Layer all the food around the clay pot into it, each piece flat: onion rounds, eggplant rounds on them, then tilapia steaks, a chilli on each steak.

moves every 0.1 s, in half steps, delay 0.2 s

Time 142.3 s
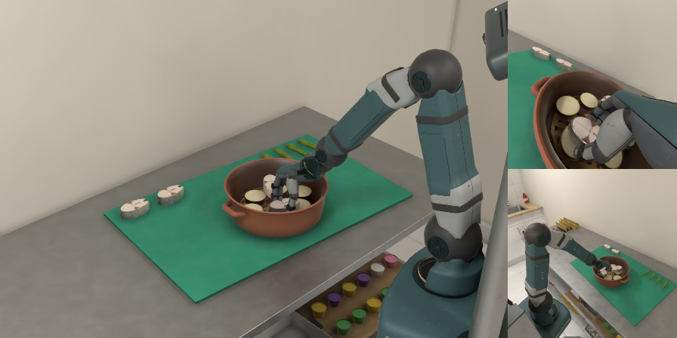C532 R513756615478597490457500590046t515513625i521573626m504574626e581641552

R478444511500498500500
R453436520500496500500
R425446528500492500500
R405462535502488498500
R395478539504484496500
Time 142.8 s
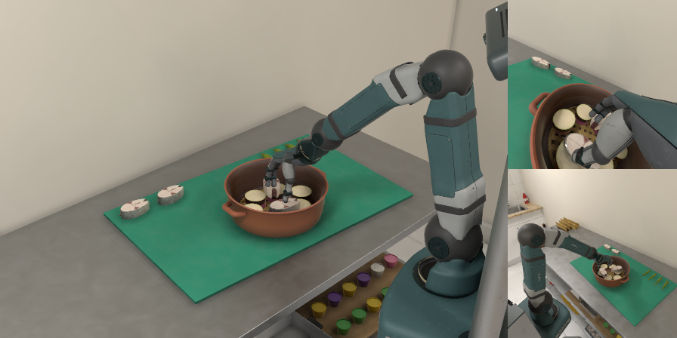C532 R508745617478597489456500590064t515507625i521586626m504586626e584640548

R393488542506480494500
R393498540506478492500
R391504540508478492500
R391510540508478492500
R393514540508478494500
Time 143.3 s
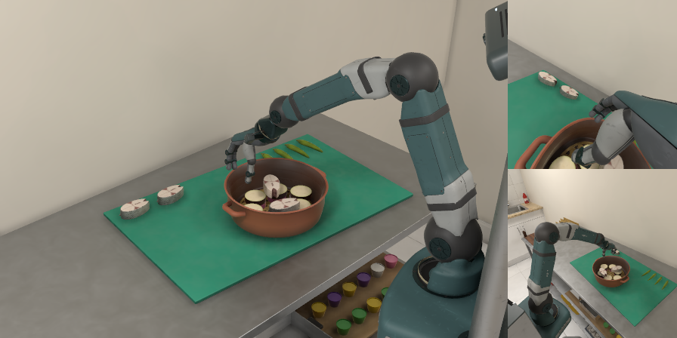C532 R486739626484598489445500583064t515507625i521586626m504586626e569646559

R395520537508480494500
R395528537508482496500
R399538537506486498500
R403546537504490498500
R419558533502494500500
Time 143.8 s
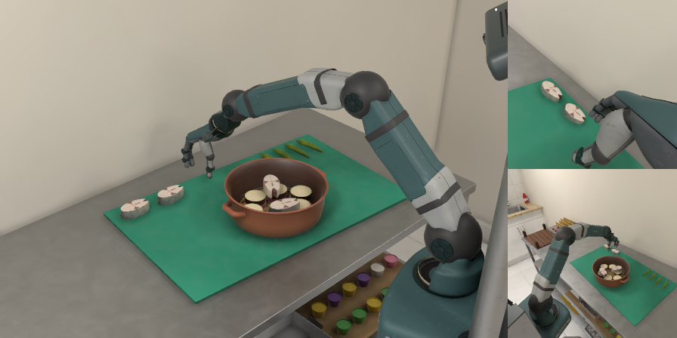C532 R459742636493599492430501572064t515507625i521586626m504586626e549662572

R435568526
R462560515
R484546507
R496526502
R498514500
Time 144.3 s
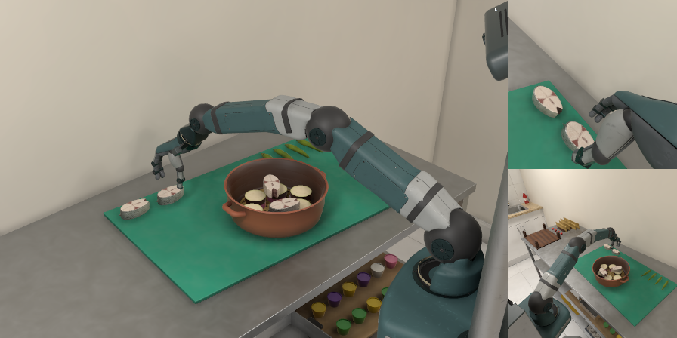C532 R438757644496600494426501567064t515507625i521586626m504586626e535685580

hold
hold
hold
hold
hold
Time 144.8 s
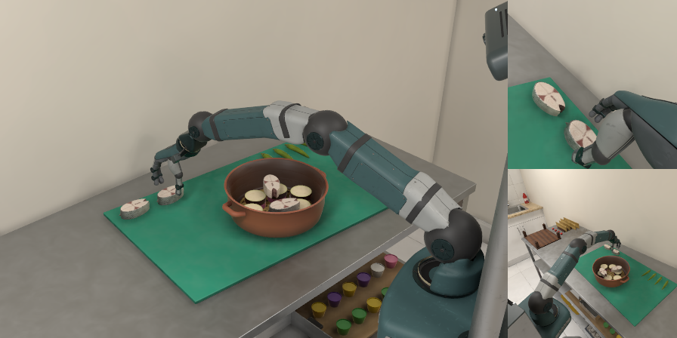C532 R438761644495600494426500567064t515507625i521586626m504586626e534687580

R502514500t500505500i500496500m500495500
R500526500
R500536500t500505500m500494500
R500532500t500504500i500496500m500494500
R502520500t500504500i500496500m500494500
Rt500504500i500495500m500494500
Rt500504500i500495500m500494500
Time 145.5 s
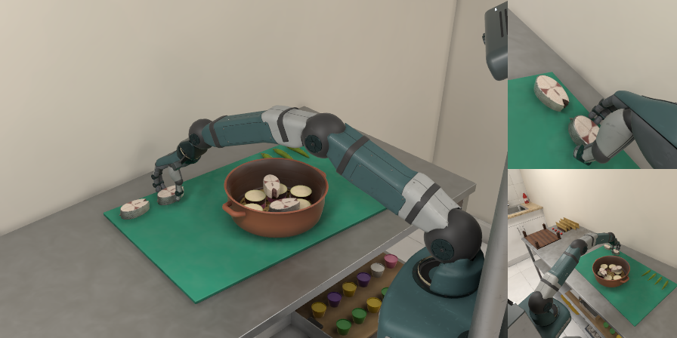C532 R438767644495600494426500567053t515513625i521582626m504579626e533689581

Rt500504500i500494500m500494500
Rt500504500i500494500m500494500
Rt500505500i500494500m500493499
R500500500i500493500m500493499
Rt500501500i500493500m501497499
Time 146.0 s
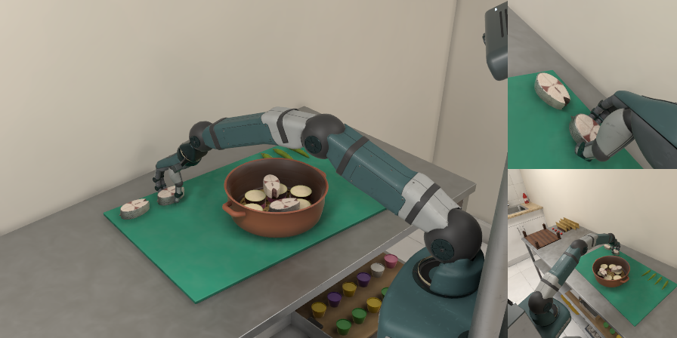C532 R438768644495600494426500567041t515517625i521574626m504572626e533690581

Ri500492499
Rt500504499i500495499m500497499
Rt500509499i499494498m500496499
hold
hold
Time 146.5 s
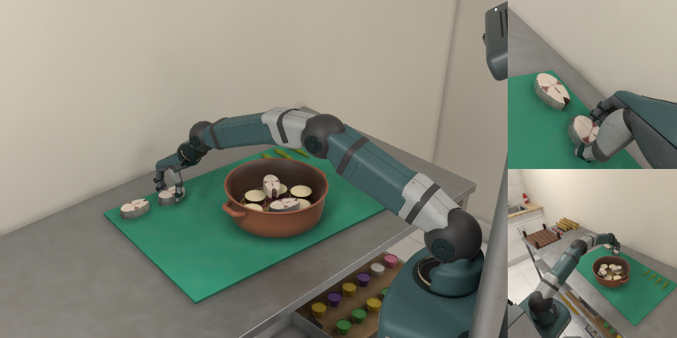C532 R438768644495600494426500567040t515514625i522569626m504569626e533690581

R500494500
R500488500
R500476500
R504464500
R520442497
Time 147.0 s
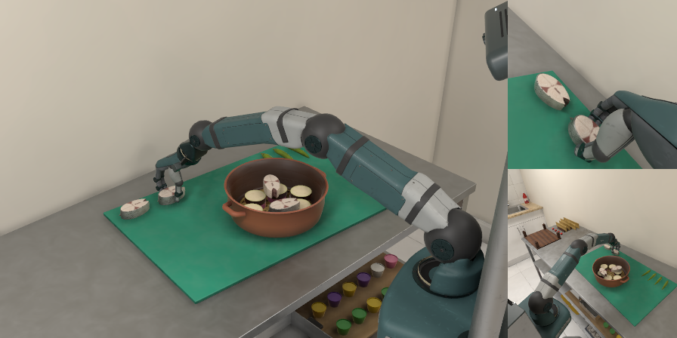C532 R438767644495600494426500567039t515515625i521569626m504568626e533689581

R540426493500502500500
R564422488500504500500
R582430487500506500500
R594440487500508500500
R598446485498508498500
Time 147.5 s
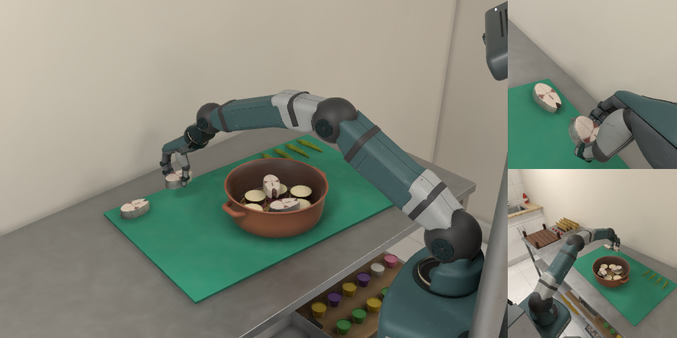C532 R443754643494600495426499568039t515515625i521569626m504568626e540676578

R601456483498508498500
R606462485500510498500
R608470484500510498500
R610474484498510498500
R610482484498512498500
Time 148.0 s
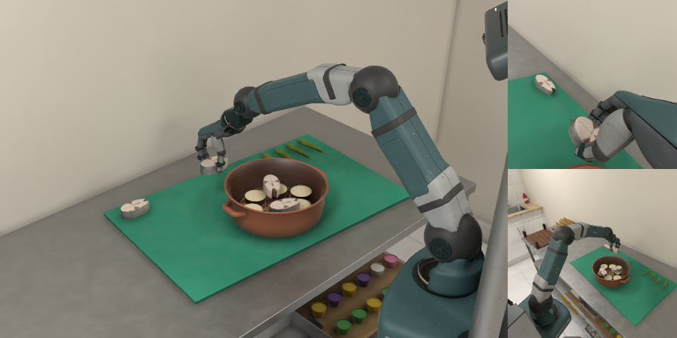C532 R467741639494600495431499573039t515515625i521569626m504568626e558655569

R612486484500512498500
R612496484500514498500
R612504484500514498500
R610514484498516498500
R606520487500516498500
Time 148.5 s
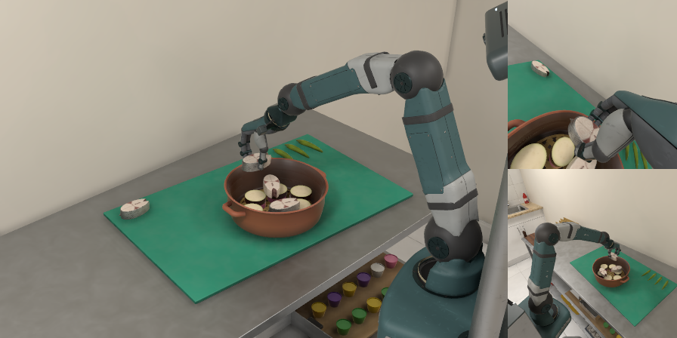C532 R494735635493600496439499579039t515515625i521569626m504568626e575644558

R588526489500514498500
R568528492500510498500
R544524497500506498500
R528516499500504498500
R514508500
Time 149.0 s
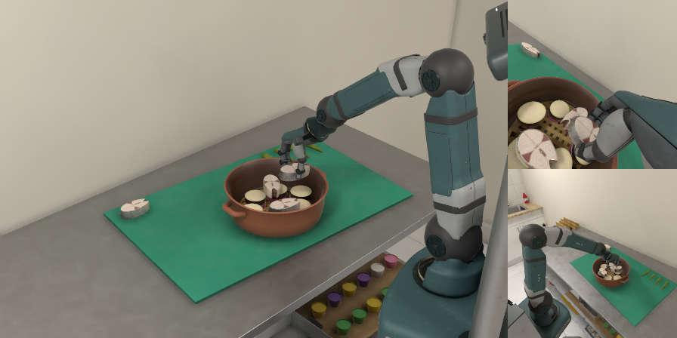C532 R519740630493600496449500586039t515515625i521569626m504568626e586640550

hold
hold
R500500502
R500502502
R500518500
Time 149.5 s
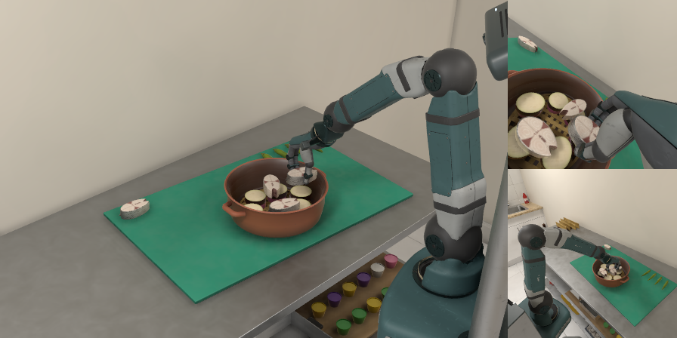C532 R524743630493600496451500587039t515515625i521569626m504568626e586640550

R500534500
R500548500
R500548500
R500542500
R500534500
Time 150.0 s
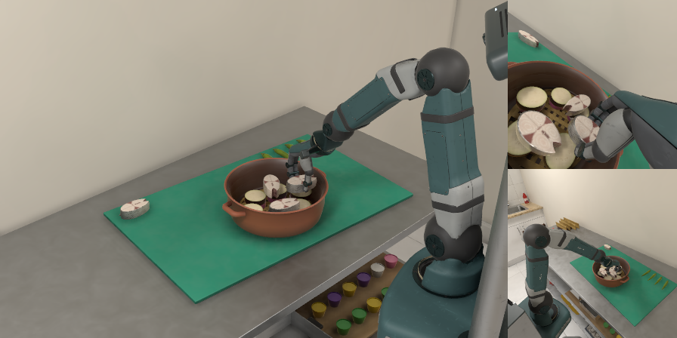C532 R524750630493600496451500587038t515515625i521569626m504568626e584641553

R500522500
R502514500
hold
hold
hold
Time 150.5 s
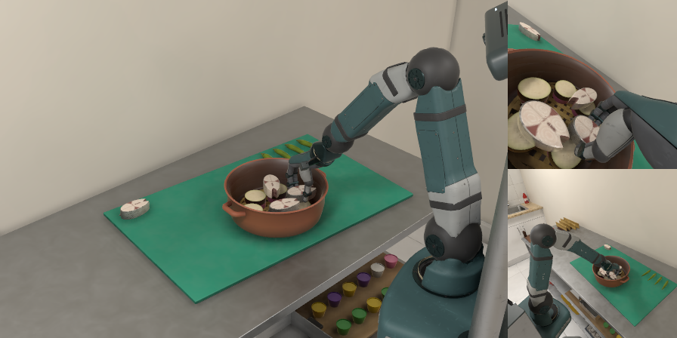C532 R524757630493600496451500587038t515515625i521569626m504568626e581642558

R500498500i500495499
R500496500t500504500i500501500m500503500
R500490500t500497500i500510500m500512500
R498482500t500494500i500515500m500515500
R498470500i500513499m500512499
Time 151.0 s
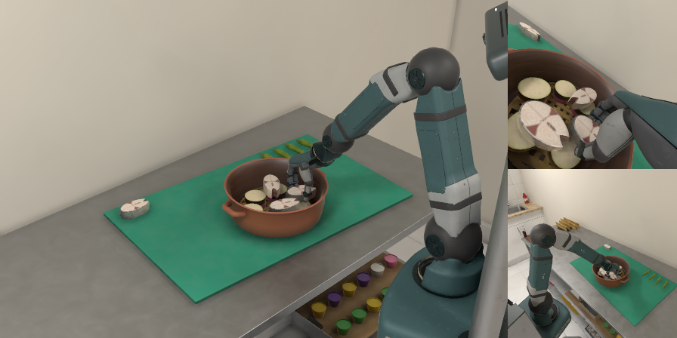C532 R524757630493600496451500587041t515515625i521571626m504571626e581642557

R494460500i500507499
R472448499500496500500i500502500
R442440498500490500500
R412450497500484500500
R394466498500484502500
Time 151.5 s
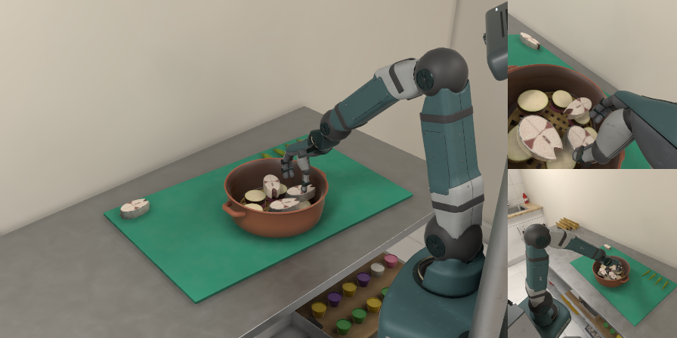C532 R521747630493600496449500586061t515509625i521585625m504585625e583641553

R386482498498488504500
R382488496496492508500
R382494494494498510500
R384498496494502512500
R384504496492504514500
